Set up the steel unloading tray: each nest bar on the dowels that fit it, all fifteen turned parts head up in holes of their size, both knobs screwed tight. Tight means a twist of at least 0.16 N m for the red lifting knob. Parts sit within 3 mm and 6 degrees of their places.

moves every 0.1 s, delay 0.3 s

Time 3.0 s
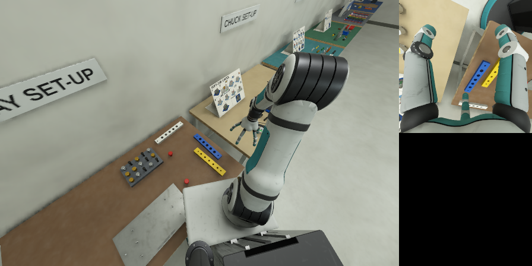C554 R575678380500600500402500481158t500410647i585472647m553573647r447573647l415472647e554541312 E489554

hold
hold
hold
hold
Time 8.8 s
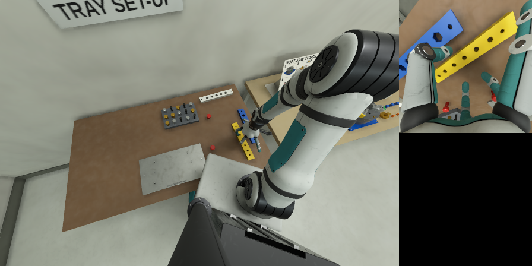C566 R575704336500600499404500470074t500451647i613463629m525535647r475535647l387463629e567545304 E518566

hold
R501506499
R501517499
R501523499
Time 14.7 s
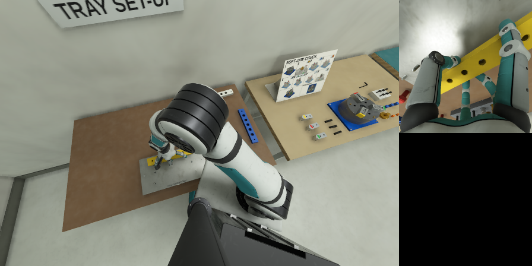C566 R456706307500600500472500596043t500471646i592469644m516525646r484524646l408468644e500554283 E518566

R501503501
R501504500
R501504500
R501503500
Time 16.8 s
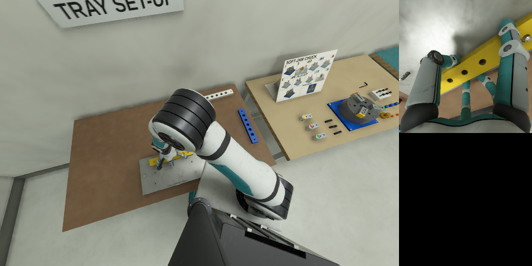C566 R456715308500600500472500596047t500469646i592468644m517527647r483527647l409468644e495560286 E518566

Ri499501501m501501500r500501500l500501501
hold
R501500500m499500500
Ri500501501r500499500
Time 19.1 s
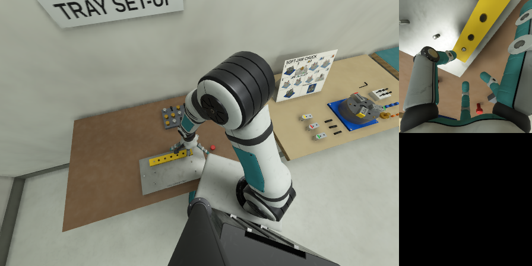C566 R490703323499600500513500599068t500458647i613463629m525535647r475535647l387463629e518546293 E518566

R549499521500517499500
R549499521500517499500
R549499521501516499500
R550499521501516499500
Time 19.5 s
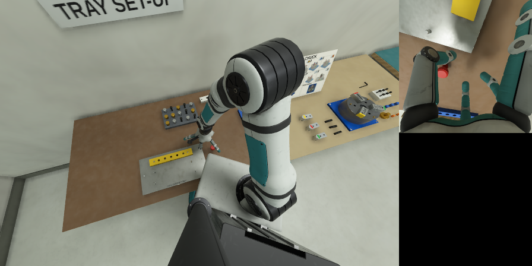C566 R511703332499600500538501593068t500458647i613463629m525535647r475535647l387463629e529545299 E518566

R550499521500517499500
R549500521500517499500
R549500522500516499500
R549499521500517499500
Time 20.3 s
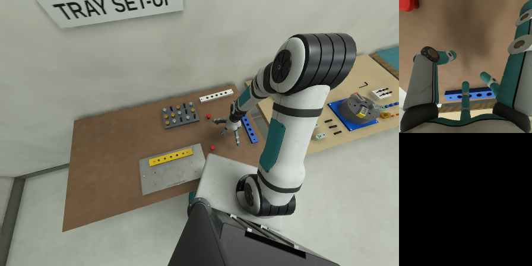C566 R556703352499600500580501560068t500458647i613463629m525535647r475535647l387463629e557548309 E518566

R549501521500517500500
R543504518501514500500
R535507514501511499500
R522506509500507499500
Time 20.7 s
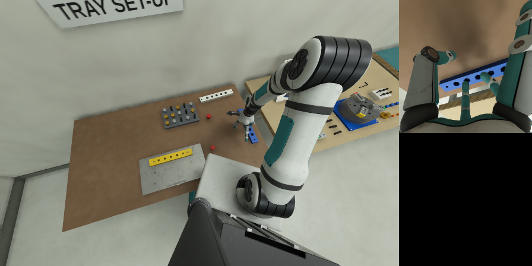C566 R574703360500600500591501541068t500458647i613463629m525535647r475535647l387463629e566551312 E518566

hold
R501500499
hold
hold
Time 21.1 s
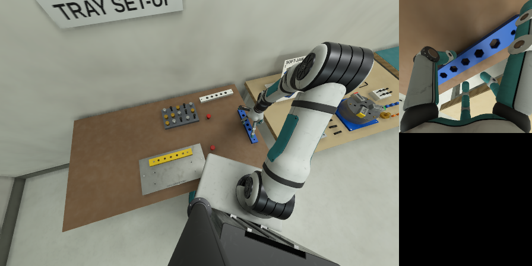C566 R590706367499600500597501524068t500458647i613463629m525535647r475535647l387463629e574557315 E518566

hold
R501509499
R500519498
R500522498
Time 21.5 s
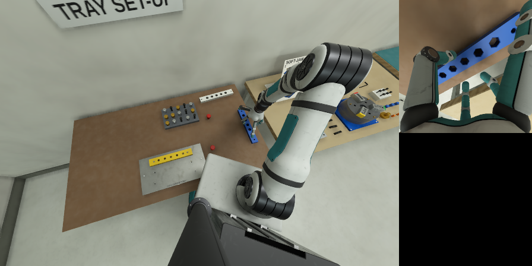C566 R590706367500600500597500524068t500458647i613463629m525535647r475535647l387463629e574557315 E518566

R500518499t500502500m499498500r501498500
R501511499501501500500t500505500m498496500r503495500
Rt500505500m497496500
R500500498t500505500m497496500r503496500
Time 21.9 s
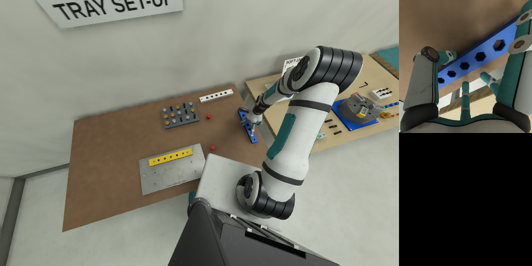C566 R589712366500600499597500524068t500458647i613463629m525535647r475535647l387463629e575561319 E518566

R500500499t500505500m497496500r503496500
Rt500505500m497496500r503496500
R501500499t500505500m497496500r503496500
R501501499t500505500m497496500r503496500
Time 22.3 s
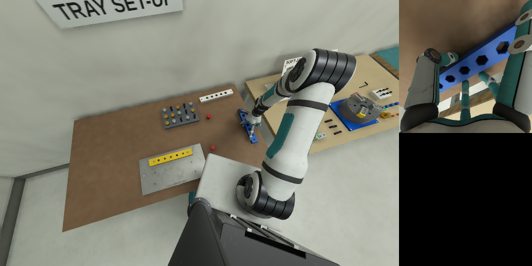C566 R589716366500600500597500523058t500464647i613463629m522531646r478530647l387463629e575563320 E518566

Rt500501500m497496500r501498500
Rt500505498m498497499r502496498
R500499499t500515493i496502504m494490495r507489494l502501502
Rt500524488i494502505m489484491r512483491l505502505
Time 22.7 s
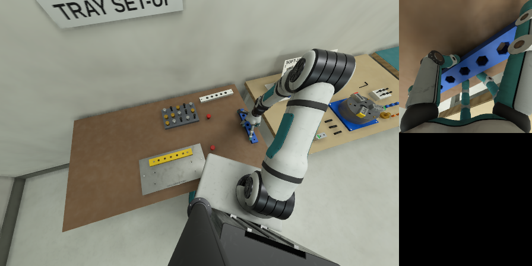C566 R590716366500600500597500523047t500468647i613463629m518526647r481526647l387463629e576563321 E518566

R500496498t500526485i494502505m488482489r513481489l507502506
R499485498500498500500t500526486i494502505m489482490l506502505
R495475496500496500500i494502505r510480490l506502505
R481469488500491500500t500525487i494502505l506502505
R467471479500486500500i494502504m491481491l506502505
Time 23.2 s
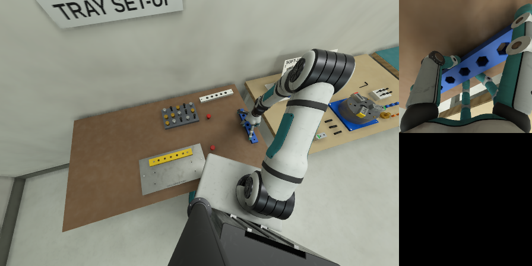C566 R589716366500600500597500524043t500471646i607465634m516525646r484525646l391465633e575563320 E518566

R457479474500484500500i495502504l504501503
R454487472500484500500
R453493472500483500500i497501502r509480490
R453496471499483500500i501500500m492480490
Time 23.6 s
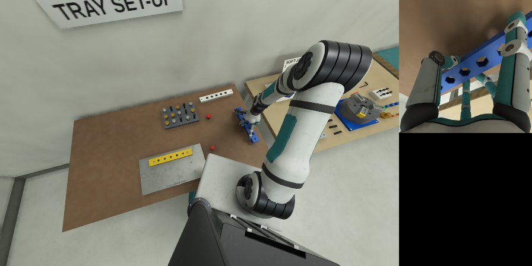C566 R581705362500600500593500536043t500471646i601467639m516525646r484525646l398467639e569553313 E518566

R453498471499483501500
R453498471500483501500
R453498471500484501500i500500499r509479490
R453499471500484501500i498501501m493480490
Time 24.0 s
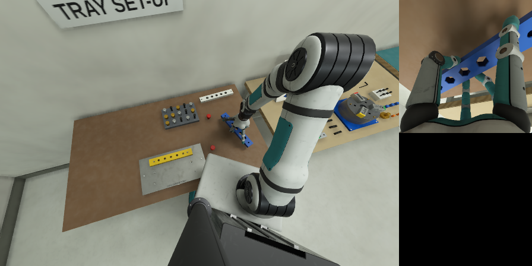C566 R561701350501600500581499558042t500471646i597468642m516525646r484525646l400467640e558546307 E518566

R453499472500483501500i496501502r508479490
R453498472500483501500i494502503
R452498471499483501500
R452499471499484501500i495502503
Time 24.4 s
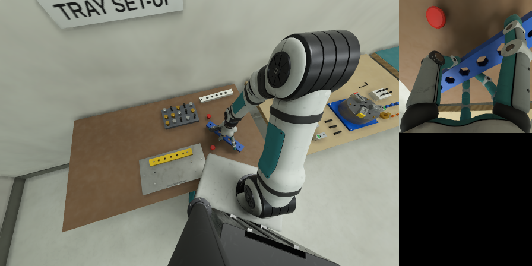C566 R538701336501600500562499579042t500471646i598468641m516525646r484524646l400467640e543543301 E518566

R452499472500484501500i495502503m494479490
R452499472500483501500
R452498471500483501500
R452498471500483501500
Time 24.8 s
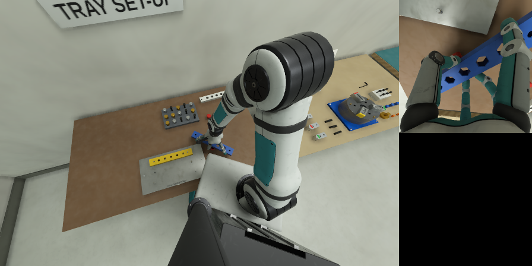C566 R519701326501600500543500590042t500471646i593469643m516525646r484524646l400467640e533542297 E518566

R452499472499484501500
R452499472499484501500i499502500m495479490r507479490
R452499472499483501500
R452500472500483501500
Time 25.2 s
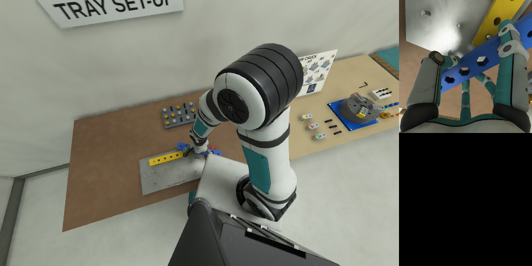C566 R499701314501600501518499598042t500471646i591469644m516524646r484524646l400467640e521542289 E518566

R452502472500483501500i498502501l500501500
R454504473499484500500
R463508479499488500500
R474511486499491501500m496478490r506479490l502501501
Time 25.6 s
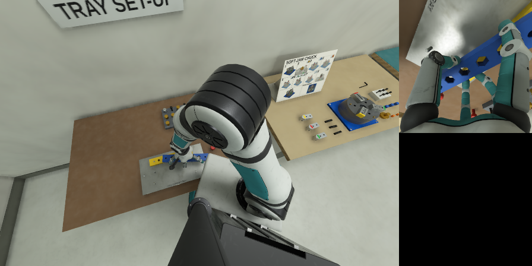C566 R475702300500600501490499599042t500471646i591469644m516524646r483524646l400467640e508546279 E518566

R487507493
Rl503502502
R500498500500500501500l504502502
hold
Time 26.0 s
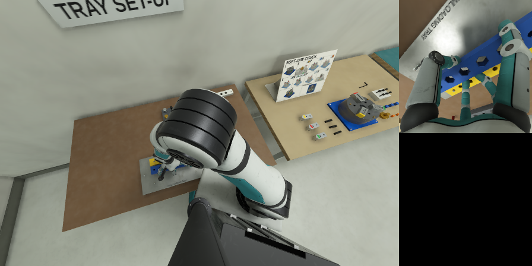C566 R462705293501600500474500596042t500471646i591469644m516524646r483524646l401467640e501550276 E518566

Rt500526486l504502502
Rm497478490l505503503
R500501502500499500500
R499502502
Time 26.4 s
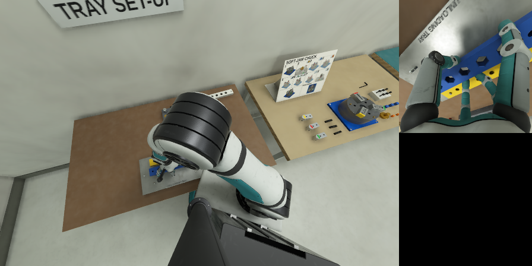C566 R461706292500600500473500596042t500471646i591469644m516524646r483524646l404468642e500551276 E518566

R499503501
R501503500
R502504500
R501504500m497479491r505478491l504502502
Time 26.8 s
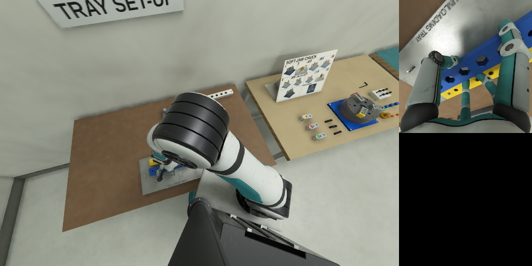C566 R460707293500600500472500596043t500471646i591468644m516524646r483524646l406468643e499552276 E518566

R500504500
R500504500
R501504501
R501504501
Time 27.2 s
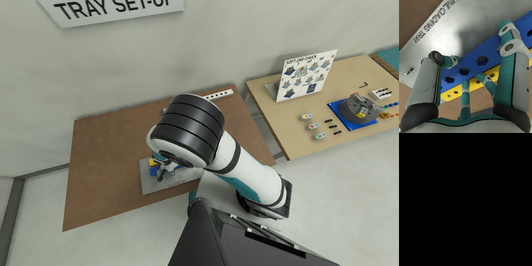C566 R460709293501600500472500596043t500470646i590468644m516524646r483524646l407468643e498553277 E518566

R500503500
R500503500
R500504500m498478491r504478490l503503502
R500505500t500520490i499502501m495485493r506486493l502503501
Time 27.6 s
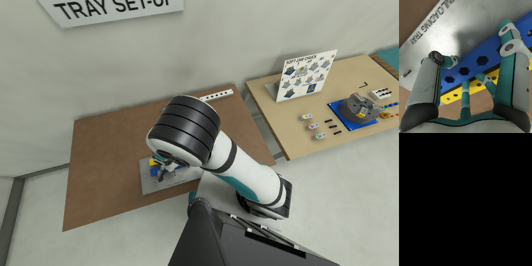C566 R460712293500600500472500596043t500470646i590468644m516524646r483524646l408468643e496555278 E518566

R500503500t500507497i500501500m500494498r501494498l501501500
Rt500499500i499500500m501500500r500500501l499500500
R501500501i500501500m501500500r499500500l499500500
Ri500501500m501501500r499501500
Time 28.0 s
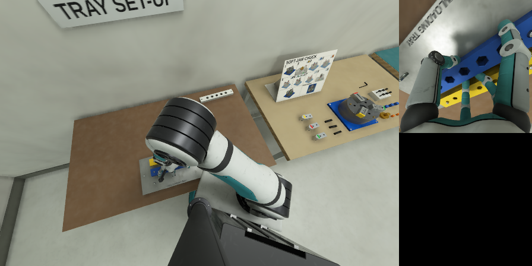C566 R460714293500600500472500596043t500470646i590468644m516524646r483524646l409468643e495556278 E518566

Rt500500499i500501500
Rt500498500m503503500r498503500
Rt500497500m504504500r497504500
Rm505505500r497505500l500502500
Rr496505501
Rr496505501
Ri501502501m504505502r496505501l500502500
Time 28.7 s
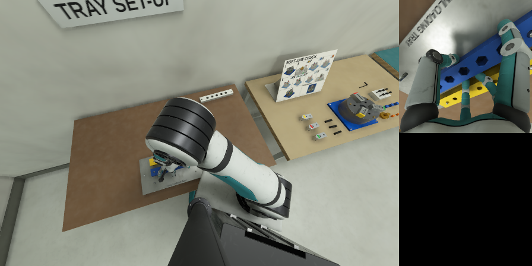C566 R460714293500600500472500596048t500465647i590468644m517526645r482525646l408467643e495556278 E518566

R501501501t500501500r496506501
Rm504505502
Ri501501500m503505502
Ri500501500m503505502r497506502
Ri499501500m503506502l500501501
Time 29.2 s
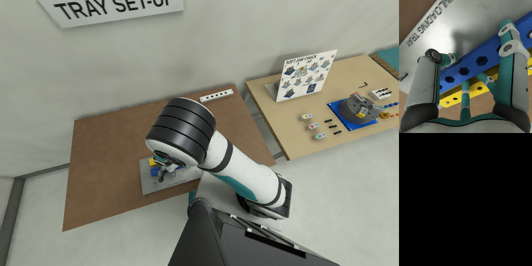C566 R460714293500600501472499596051t500466647i591468644m520527645r481527645l408468643e494556278 E518566

R501502502r496506502
Ri501500499r496506502
R501499502t500498499i503500498m504507502r495508502l498501499
R501486503t500494500i513498493m507511502r492512502l494500497
R503471507t500493500i515497491m509513502r491514502l486498491
R512464520i513497491m507510501r493511501l484497489
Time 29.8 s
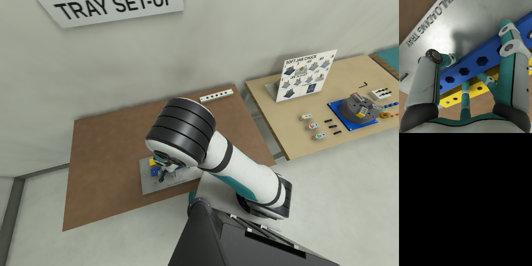C566 R460714293500600501472499596052t500466647i591469644m520528645r480527646l408468644e494556278 E518566

R520467533i510497492m501500500r500501500l488497491
R525477542i507498494m497495499r503495499l492497493
R526487547500499499500r504494499
R527493549i503499498l497499497
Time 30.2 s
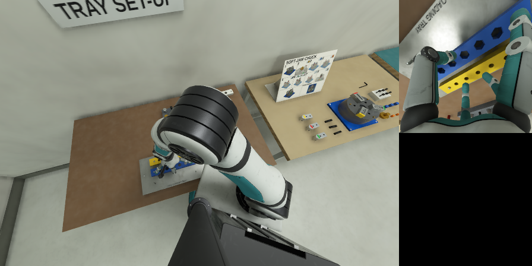C566 R463702299500600500472500596077t500459646i606466635m528540648r471540648l394466635e502549278 E518566

R527496549
R527498549
R527500549
R527500549501499500500
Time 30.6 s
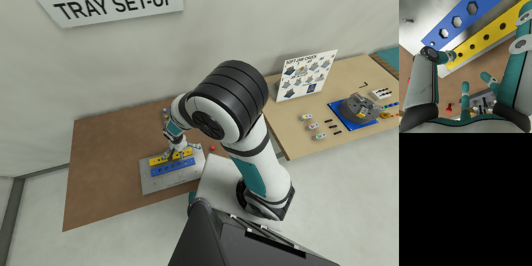C566 R474697319500600500471500596069t500458646i613463629m525535647r475535647l388464630e513546286 E518566

R527500549
R527500548
R527499548
R527499548
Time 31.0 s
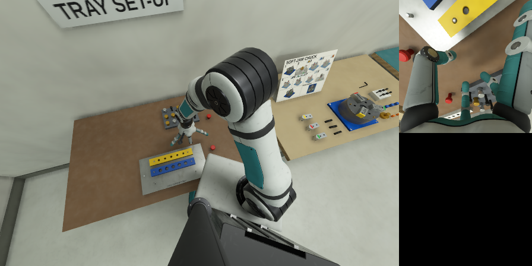C566 R485697340499600500470500595068t500458646i613463629m525534647r475535647l387464629e519548296 E518566

R527499548
R527499548500499499500
R527499549
R526499549
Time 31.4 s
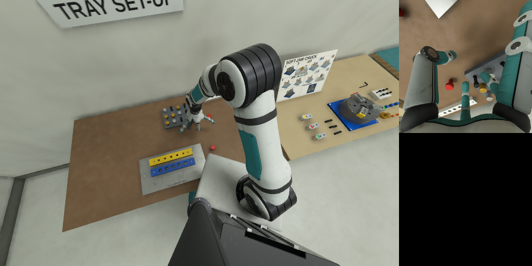C566 R498697364500600500470500595068t500458646i613463630m525534647r475535647l387464629e527553309 E518566

R526499548501500500500
R527499547
R527499548
R526499548
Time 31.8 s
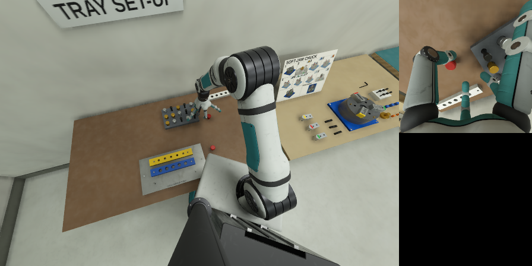C566 R510697386500600499469501595068t500458646i613463630m525534647r475535647l387464629e533561318 E518566

R526499548
R527500548501499500500
R527502547
R525505544
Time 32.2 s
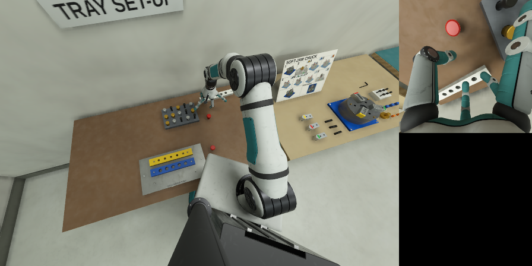C566 R520697405500600499469501595068t500458646i613463630m525534647r475535647l387464629e537569326 E518566

R523507542
R519514534
R514521525
R508517514
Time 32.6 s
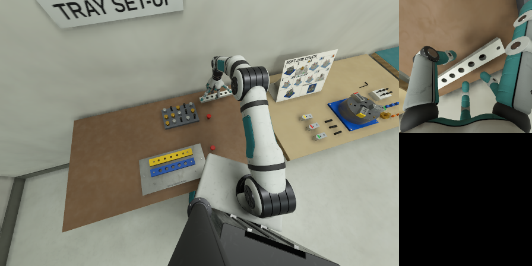C566 R531699425500600499468501595068t500458646i613463630m525534647r475535647l387464629e543586335 E518566

hold
hold
hold
hold
